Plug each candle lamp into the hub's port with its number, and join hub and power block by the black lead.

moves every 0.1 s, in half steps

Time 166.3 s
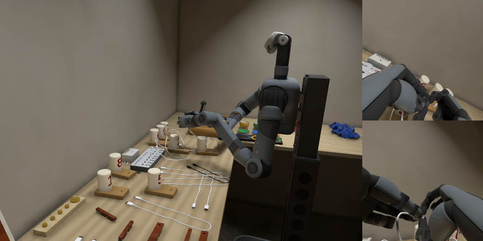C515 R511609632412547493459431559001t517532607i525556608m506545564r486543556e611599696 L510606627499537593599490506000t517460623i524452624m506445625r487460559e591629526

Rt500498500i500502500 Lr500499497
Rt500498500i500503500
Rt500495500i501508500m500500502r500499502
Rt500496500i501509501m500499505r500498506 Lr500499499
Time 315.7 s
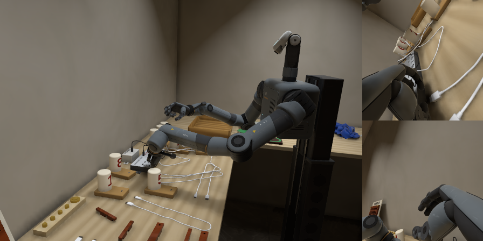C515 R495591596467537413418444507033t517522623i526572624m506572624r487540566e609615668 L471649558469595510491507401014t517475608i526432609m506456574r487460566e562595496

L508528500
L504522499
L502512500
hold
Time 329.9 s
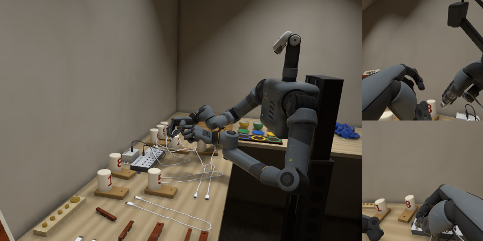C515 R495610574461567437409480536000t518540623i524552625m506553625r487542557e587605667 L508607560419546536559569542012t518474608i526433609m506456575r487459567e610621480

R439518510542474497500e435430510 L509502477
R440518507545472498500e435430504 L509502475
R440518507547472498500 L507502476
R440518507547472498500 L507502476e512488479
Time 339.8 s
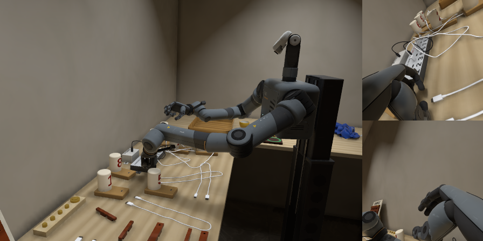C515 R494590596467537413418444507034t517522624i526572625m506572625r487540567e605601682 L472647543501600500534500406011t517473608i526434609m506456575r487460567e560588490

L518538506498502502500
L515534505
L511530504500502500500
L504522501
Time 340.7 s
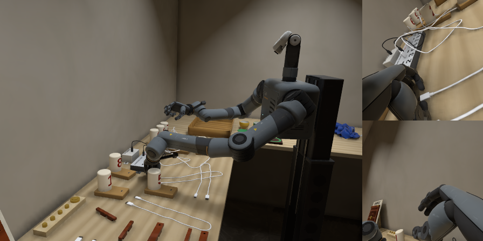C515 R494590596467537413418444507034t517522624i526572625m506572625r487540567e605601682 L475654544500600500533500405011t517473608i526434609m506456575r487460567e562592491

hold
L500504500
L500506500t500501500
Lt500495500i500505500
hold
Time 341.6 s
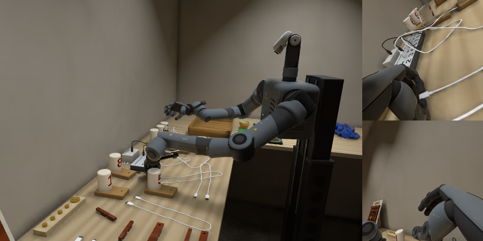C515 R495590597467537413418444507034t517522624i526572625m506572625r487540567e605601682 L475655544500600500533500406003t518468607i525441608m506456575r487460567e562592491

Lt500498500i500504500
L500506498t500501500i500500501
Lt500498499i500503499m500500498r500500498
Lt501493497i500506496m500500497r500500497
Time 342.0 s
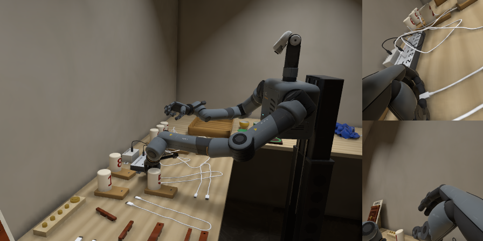C515 R495590597467537413418444507034t517522624i526572625m506572625r487540567e605601682 L475655544500600500533500405002t517468607i525443608m506456575r487460567e562592491

Lt501491496i499508495m500500497r500500497
Lm500500497r500500497
Lt501490497i499509496m500500497r500500497
Lt502491497m500500497r500500497
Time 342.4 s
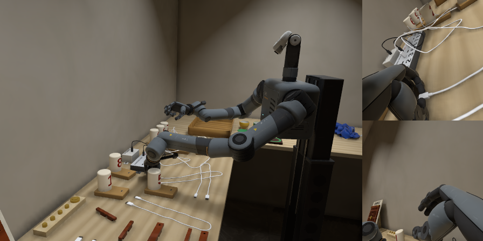C515 R495590597467537413418444507034t517522624i526572625m506572625r487540567e605601682 L475655544500600500533500405000t517466606i525444608m506456571r487460563e562592491

Lm500500497r500500497
Lm500500497r500500497
hold
Lm500500497r500499498
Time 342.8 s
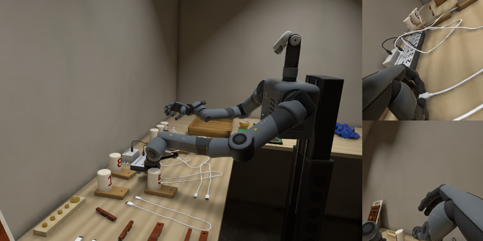C515 R495590597467537413418444507034t517522624i526572625m506572625r487540567e605601682 L475655544500600500533500406000t516466606i525444608m506456567r487460559e562592491

hold
L502498498
L502484498m500499498r500499499
L500460500
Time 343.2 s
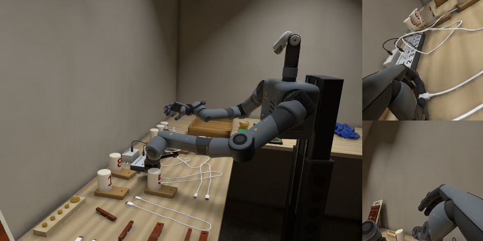C515 R494590596467537413418444507034t517522624i526572625m506572625r487540567e605601682 L475653543500600500533500406000t516466606i525444609m506455564r487458557e562592490

L500438500
L502434502496494501500
L505446505490484500500
L507456511484472502500
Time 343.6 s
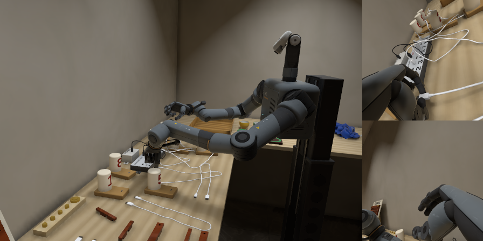C515 R495590596467537413418444507034t517522624i526572625m506572625r487540567e605601682 L475640544500600494540495409000t516466606i525444609m506455563r487458557e563589486

L509462514480464502500
L515464519476458503500
L517466521474454504500
L517470523472450504500t503492497i499509494r500499499
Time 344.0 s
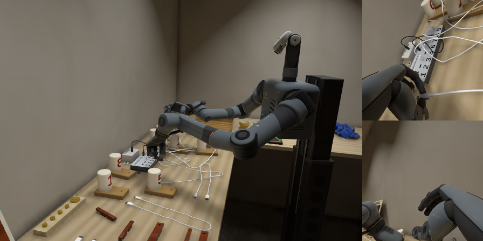C515 R495590596467537413418444507034t517522624i526572625m506572625r487540567e605601682 L478632547502597476567482428000t516466606i525444609m506455563r487458557e563587484

L517474523472448502500
L517476521480452511500
L520478518495456524500
L524478517508460535500
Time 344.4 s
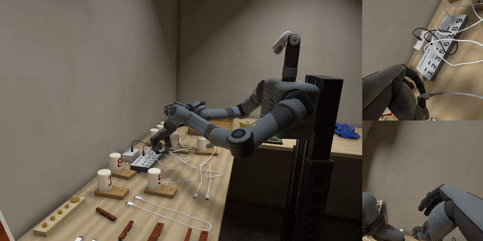C515 R494590597467537413418444507034t517522624i526572625m506572625r487540567e605601682 L482627551500595468590486458000t517466606i525444609m506455563r486457556e561587487

L526480515513462540500
L526482517513464542500e524530488
L525484519513464542500
L523484520515466542500
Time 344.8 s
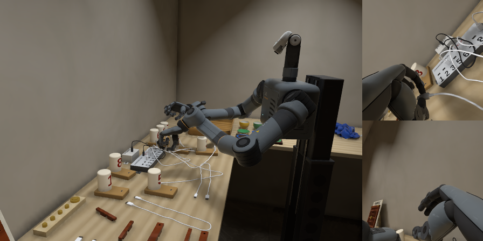C515 R494590596467537413418444507034t517522624i526572625m506572625r487540567e605601682 L487623555477594475597519485000t517466606i525444609m506455563r486457556e566594485

L524482517519468541500
L525482513527476539500
L525484513537490537500e538530479
R507502494 L525486513543498538500e546528469
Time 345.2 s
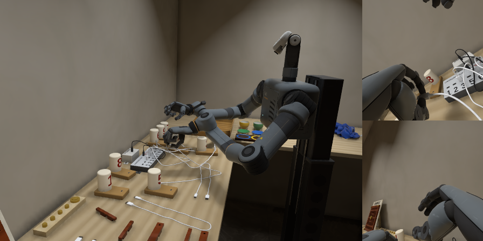C515 R495590597467537413418444507034t517522624i526572625m506572625r487540567e605601682 L491618559453588492588547505000t517466606i525444609m506455563r486457556e573601484

R515504484 L525484513545500535500e551528470
R525508476 L526484515547502535500e552530478
R532510470 L526484515547502537500e551530482
R535514465 L528484516545500535500e545528492
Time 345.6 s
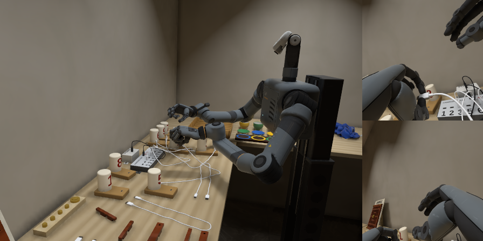C515 R499592592467537413418444507034t517522624i526572625m506572625r487540567e608606679 L496615563434573517575563522000t517466606i525444609m506455563r486457556e584608479

R538516461498498500500 L527484519540500532500
R536524459 L525484519535502527500
R528532461 L522484518530502524500
R517534465 L518488515522500518500
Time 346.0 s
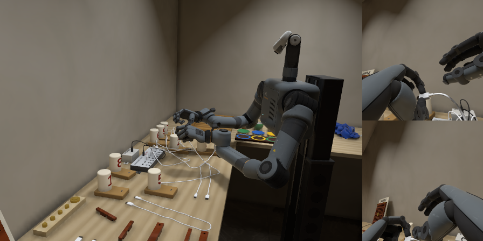C515 R507597583468536413418444507034t517522624i526572625m506572625r487540567e614613672 L501609568420549535560569540000t517466606i525444609m506455563r486457556e590613480

R504538472
R495536479 L500500502
R494534483
R495524489
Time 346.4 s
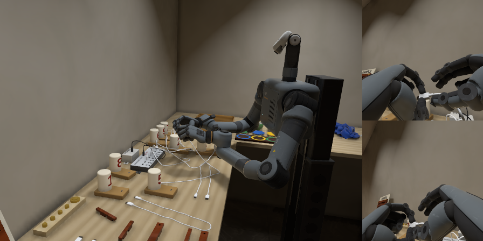C515 R506605578468536412418444507034t517522624i526572625m506572625r487540567e615618666 L502609569419547536559569542000t517466606i525444609m506455563r486457556e591613480

hold
Li499510493
hold
R500500500
hold
R500500500500502498500t500503500i500498500m500497500
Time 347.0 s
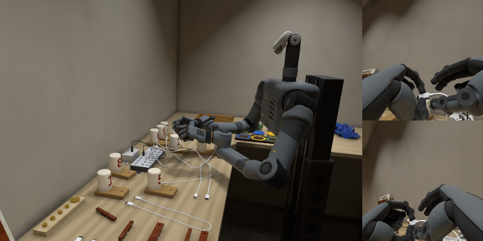C515 R506606578468536412418444507034t517522624i526572625m506572625r487540567e615618665 L502609569419547536559569542000t517466606i525444608m506455563r486457556e591613480

R502500498495504489500t500504500i500499500m500498500
R501500494491508479500t501513497i500494499m500494498r500500498
R501498494490512472500t500501500i500499500m500499500r500500501e511520469
R500498492489514468500t501510498i500495499m500494499r500500499
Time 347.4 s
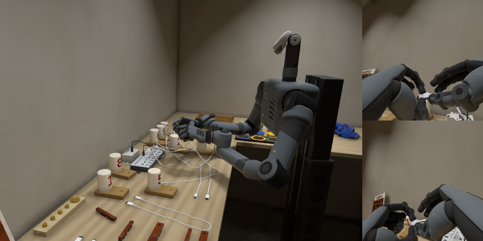C515 R506606577468536412411456515021t517530622i525568624m506568624r487540566e617621661 L502609568419547536559569542000t517466606i525444608m506455563r486457556e591613480

R500500492485516462500t500496501i500500501m500500501r500500501
R500500492485516458500t500505499i500497500m500497499r500500499
R501500494485516458500t499494502i500501501m500502501r500500501
R499500494485516460500t500495501i500501500
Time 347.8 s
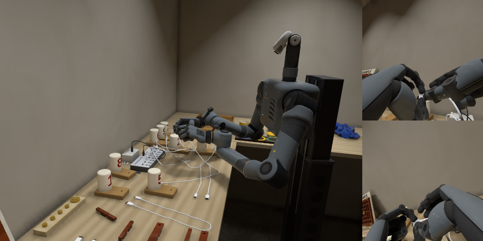C515 R506606576468535412405486529019t517531623i525567625m506566624r487540566e619626650 L502609568419547536559569542000t517466606i525444608m506455563r486457556e591614480

R498500492486514464500t500495501
R498500492489512470500m500501500
R498502490493508479500e488504476
R497502488495506487500t500504500i500497500m500497500e488502484 Lt503492498
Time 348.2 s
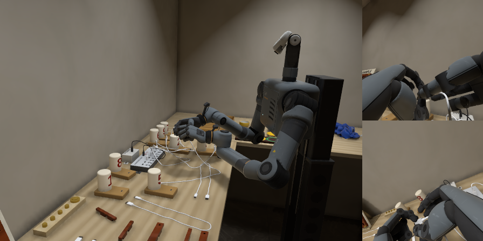C515 R506606574468535412408510537025t517526624i525568625m506568625r487540567e617628642 L502609568419547536559569542000t517466606i525444608m506455563r486457556e591613480

Rt500506500i500495500m500495500
Rm500495500
R500500500t500505500i500495500m500495500
Rt500504500i500495500m500495500
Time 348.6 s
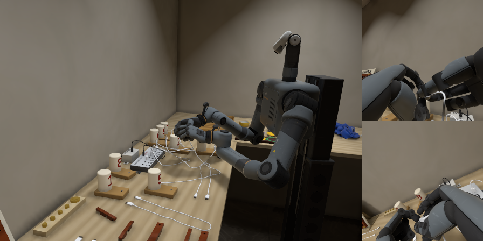C515 R506606573468535412409513538014t517532624i525563625m506562625r487540567e616629641 L502609568419547536559569542000t517466607i525444608m506455563r486457556e591614480

Rt500504500i500495500m500495500
Rt500505500i500495500m500495500
Rt500505500i499494500m500494500
Rt500505500i499494500m500499500
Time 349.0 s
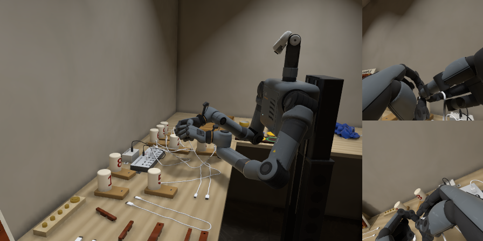C515 R506606573468535412409513538003t517537624i524558625m506557625r487540567e616629641 L502609568419547536559569542000t517466607i525444608m506455563r486457556e591614480

Ri499492499
Rt500500499i499491499m500501499
Rt500503499i499493498m500497499
Rt501514495i499490496m500492496r500500499
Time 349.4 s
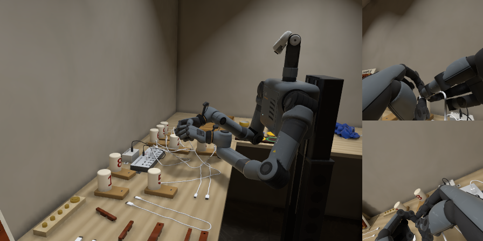C515 R506606574468535412409513539002t517538624i524555626m506557625r487540567e616629641 L502609568419547536559569542000t518467607i525444608m506455563r486457556e591613480

Rt503525490i499485494m500487494r500500497
Rt504532485i499482492m500484492
Rr500500497
Rr500500497
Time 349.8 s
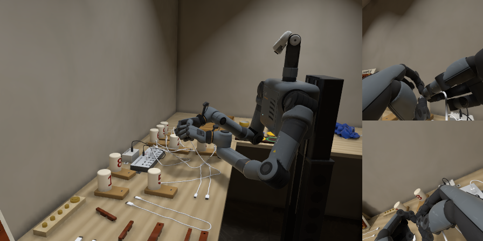C515 R506606573468535412409513539000t518543623i524553625m506557625r487540564e616629641 L502609568419547536559569542000t518467607i525445608m506455563r486457556e591613480

Rr500500497
Rr500500497
Rr500500497
hold
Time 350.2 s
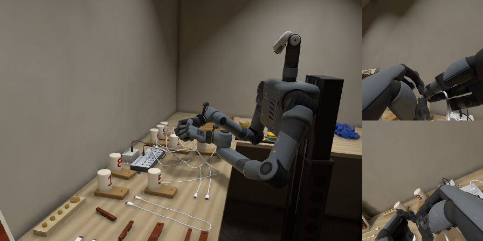C515 R506606573468535412409513539000t518543623i524553625m506557625r487540560e616629641 L502609568419547536559569542000t518467607i525445608m506455563r486457556e591613480

Rr500501498
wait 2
Rr500501499 Lt501495498i500505497
Lt500499500i500501500
Lt500501500i500499500
Lt500502500i500498500
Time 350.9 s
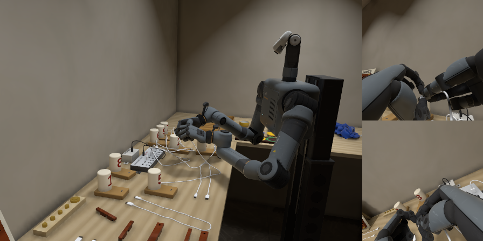C515 R506606574468535412409513539000t518543623i524553625m506557625r487542557e616629641 L502609568419547536559569542001t518468608i525444608m506455563r486457556e591613480

Lt500502500i500497500
Lt500503500i500497500
Lt500504500i501492501m500501504r500501503
Lt500502500i501491502m500501507r500501505
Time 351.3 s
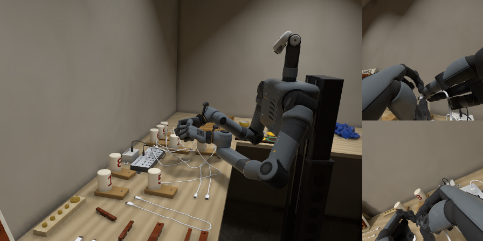C515 R506606573468535412409513539000t518543623i524553625m506557625r487542557e616629641 L502609568419547536559569542005t518471607i525442607m506455564r486457557e591613480

Lt499501500i501490503m500502507r500501505
Li501491503m500500506r500501505
L503496497m500500505r500501505
L510494492i500497501r500501504
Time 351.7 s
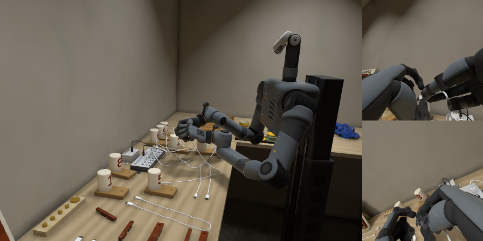C515 R506606573468535412409513538000t518543623i524552625m506557625r487542557e616629641 L502609568419547536559569542010t517472607i526432609m506457572r487459563e591613480

L518492482i500502500r500501503
L525488476i500504499e514490472
L522490479i500504499
L512496489i500503500
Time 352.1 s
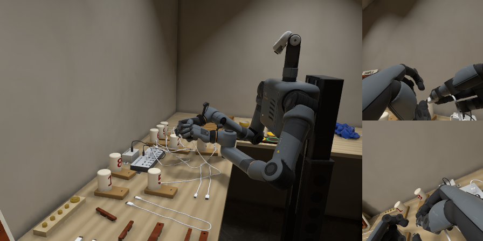C515 R506606573468535412409513538000t518543623i524552625m506557625r487542557e616629641 L507607564419547536559569542010t517472607i526434609m506457575r487460566e594612475

hold
hold
hold
R504508526511494502500 L501500494500506498500
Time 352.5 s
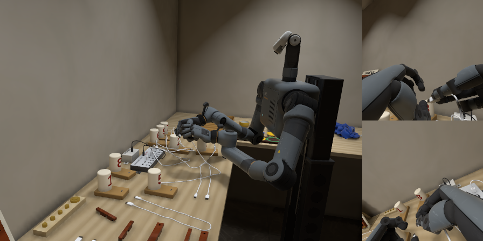C515 R506606573468535412409513538000t518543623i524552625m506557625r487542557e616629641 L507607564419547536559569542009t517472607i526436609m506457575r487460567e595612475

R507516552521488503500 L503500485499512496500
R508518566530484506500 L505500485497516497500
R510518572539480508500 L505500485497518495500
R510516572545476510500 L504500483496520493500
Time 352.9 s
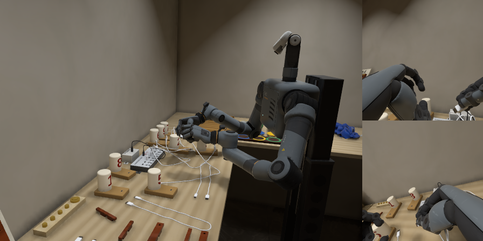C515 R508611586476552418404502529000t518543623i524552625m506557625r487542557e616623658 L508607561425550544565568534009t517472607i526436609m506457575r487460567e597607467

R509518570550474511500 L502500483496522493500
R510518565552472511500 L502500483497524495500
R510518565552472511500 L502500481496526493500e508444455
R510518565552472511500 L502500481496526491500e509442457
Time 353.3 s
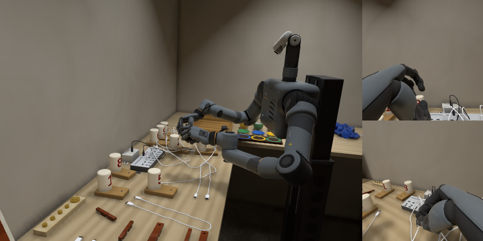C515 R511616601486578439401486506000t518543623i524552625m506557625r487542557e614608678 L509607557437555554573565520009t517472607i525436609m506457575r487460567e599596457

R510518563552474511500 L502500481496526493500e511446465
R512520563552474511500 L502502481496526493500
R512522565550474511500 L502502483496526493500
R512526563545476510500 L502500483496524493500
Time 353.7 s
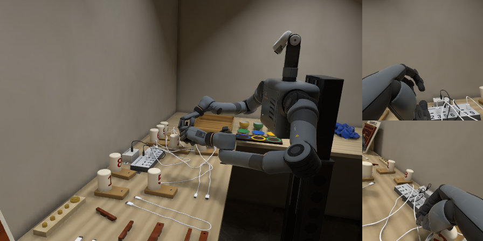C515 R513621617487594470404480480000t518543623i524552625m506557625r487542557e615593689 L510608554452560564579561503009t517472607i525436609m506457575r487460567e602586451

R511534559541478507500 L503500485496522493500
R510548547532484505500 L503500485496522493500
R508558535522490505500 L500500484497520495500
R504556518511494504500 L500500484497516497500
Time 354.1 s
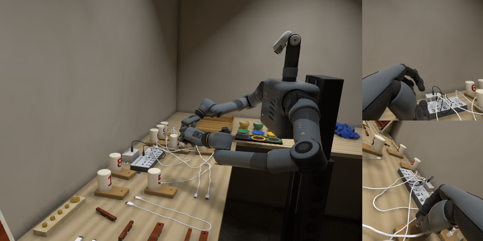C515 R515631628485598492409483463000t518543623i524552625m506557625r487542557e619587692 L511608550465564568582557488009t517472607i525436609m506457575r487460567e606585449

R501546504 L503500485499514496500
R500528500 L502502491499508496500
hold
L500500500
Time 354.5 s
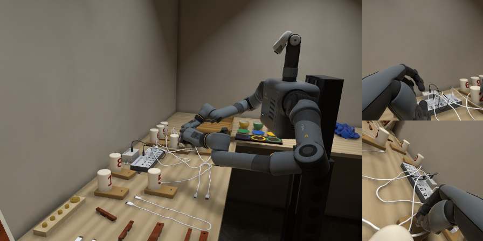C515 R515637628484598493409483462000t518543623i524552625m506557625r487542557e620590691 L511608548471566570582555482009t517472607i525436609m506457575r487460567e608587450

R500500500
R502500500
R505506505498498498500
R508510508496498499500
R508514508494498499500
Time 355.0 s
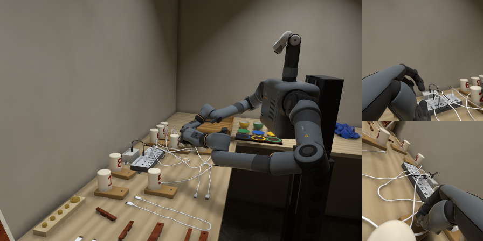C515 R516638629485598491409483462000t518543623i524552625m506557625r487542557e621589691 L511608548471565570582555483009t517472607i525436609m506457575r487460567e608587450

R505516503
R501510494498498500500
R501504485
R502500483
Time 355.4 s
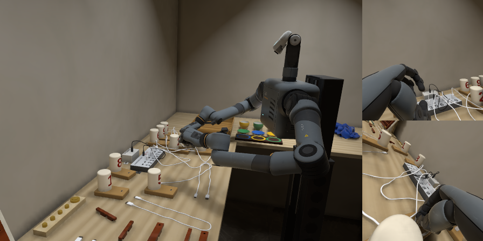C515 R517641628485598489410482461000t518543623i524552625m506557625r487542557e622590691 L511608548471565570582555483009t517472607i525436609m506457575r487460567e608587450

R502498483
R502498483
R503498485
R501490494
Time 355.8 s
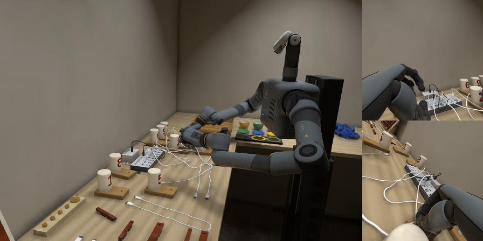C515 R517640625485598489410482461000t518543623i524552625m506557625r487542557e621592690 L511608548471565570582555483009t517472607i525436609m506457575r487460567e608587450

R497480505
R494482518
R491488525
R492494518
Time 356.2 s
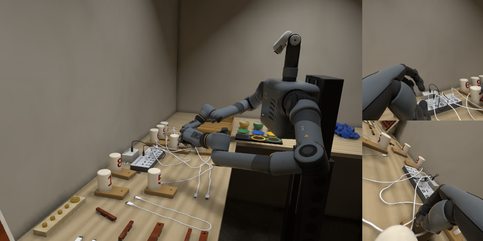C515 R516637628485598489410482461000t518543623i524552625m506557625r487542557e621589691 L511608548471565570582555483009t517472607i525436609m506457575r487460567e608587450

hold
hold
hold
R504504499500498502500
R508510500499496504500
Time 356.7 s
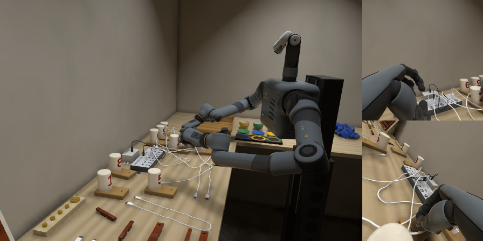C515 R516637628484598489410481460000t518543623i524552625m506557625r487542557e621588692 L511608548471565570582555483009t517472607i525436609m506457575r487460567e608587450

R508514500499494506500
R506514501501494506500
R504512499
R502512498
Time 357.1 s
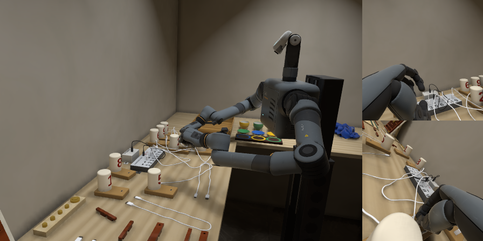C515 R517640628481598489412478457000t518543623i524552625m506557625r487542557e623589691 L511608548471565570582555483009t517472607i525436609m506457575r487460567e608587450

R500512500
R500510502
R502512502
R502514502
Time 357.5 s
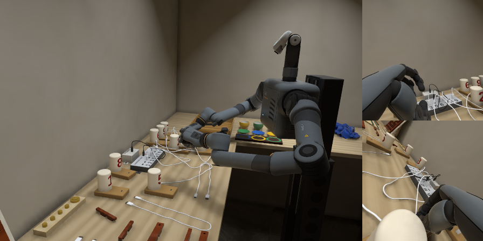C515 R517641628481597488412478457000t518543623i524552625m506557625r487542557e623590691 L511608548471565570582555483009t517472607i525436609m506457575r487460567e608587450

R503512503
R503512503 L498500500
L498500500
hold
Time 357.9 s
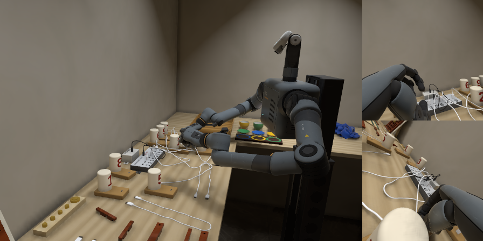C515 R517642628480597488413477457000t518543623i524552625m506557625r487542557e624590691 L511608548471565570582555483009t517472607i525436609m506457575r487460567e608587450

R500512502t504531483i498481491m500481490r500501499
R500518502t505534480i498480490m500479488
R501524504
R503528505
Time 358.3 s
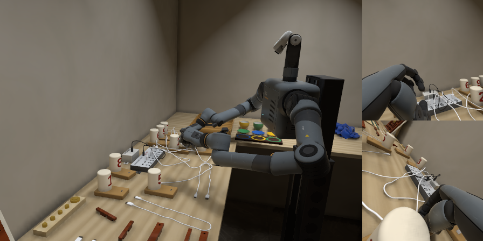C515 R517642628480597488413477457000t518544622i524552625m506557625r486543556e624591691 L512608548471565570582555483009t517472607i525436609m506457575r487460567e608587449

R503530505t505534480i498479489
R501530506
hold
hold
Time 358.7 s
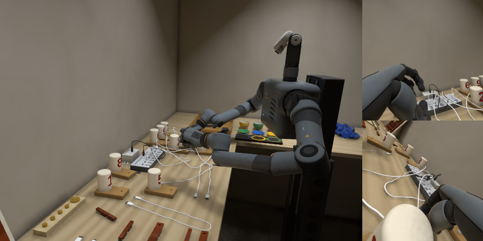C515 R517644628479597488413476457000t517544622i524552625m506557625r486543556e624591690 L512608548471565570582555483009t517472607i525436609m506457575r487460567e608587450

hold
R499522506
R498510502
R500500500t504526486i499484493m500484492
R500498500t501509497i500495498m500494498
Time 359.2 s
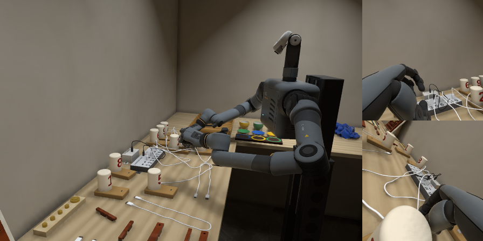C515 R517643628481597489412478457000t518544622i524552625m506558625r486543556e624591690 L511608548471565570582555483009t517472607i525436609m506457575r487460567e608587449

Rt500499500i500501500m500501500
Ri500501500
Rt500499499i500501499m500501499
Rt500498499i500502499m500501499
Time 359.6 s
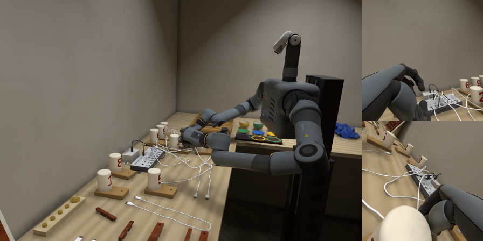C515 R517643628481598489412478457000t518542622i524555625m506560625r486543556e624591690 L511608548471565570582555483009t517472607i525436609m506457575r487460567e608587449

Rt500494500i501507499m500505499r500499502
Rt499487501i501512500m500509500r500499505
Ri501511500m500508499r500499505
Rt499493501i500505501m500502500r500499505
